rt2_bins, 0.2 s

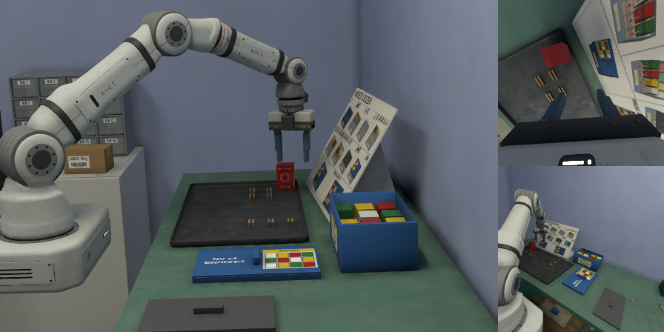R 600 427 111, 1 0 -100, 96 -29 1, 60. Base. Camera 572 -1500 520, -4 98 -22, 100 4 -4

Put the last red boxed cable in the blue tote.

0 121 162 127 128 128 151 115 128 128 128
